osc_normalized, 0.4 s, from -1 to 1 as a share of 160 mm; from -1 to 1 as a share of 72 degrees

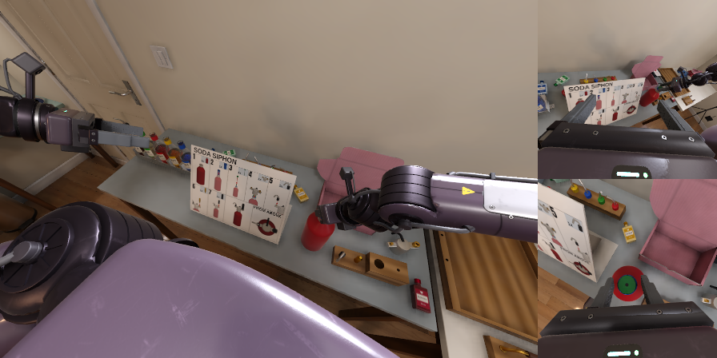R 428 13 238, 34 30 -89, 66 -76 0, 48. L 253 442 475, 71 -47 -53, -33 -88 33, 110. Base. Camera 119 40 726, 54 30 -79, 49 -87 0

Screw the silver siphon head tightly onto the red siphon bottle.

[0.023, -0.034, 0.119, -0.009, 0.001, 0.013, -0.36, -0.003, 0.001, 0.000, 0.000, 0.000, 0.000, -1.00, 0.000, 0.000, 0.000]
